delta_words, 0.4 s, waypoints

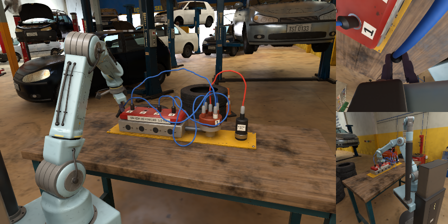R -253 360 1120, 7 98 17, 42 13 -90, 19. Base. Camera 529, -2 33 94, 100 5 0

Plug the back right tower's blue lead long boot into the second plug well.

R right 71 up 26 away 56 tipaway 9 ccw 8 tipright 22 close 19 B500500500
